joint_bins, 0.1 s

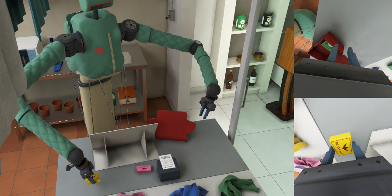R joints 81 59 -114 90 102 -44 -51, 772 -429 859, 9 31 -95, -96 29 0, 54. L joints 56 60 -69 92 89 -77 -65, 767 413 944, -8 -28 -96, 100 -5 -6, 30. Torso joints 845. Base. Camera 1891 -748 2138, -71 44 -55, 54 84 -2

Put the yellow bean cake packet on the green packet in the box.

134 132 130 133 128 120 132 119 128 128 128 128 128 128 128 70 128 128 128 128
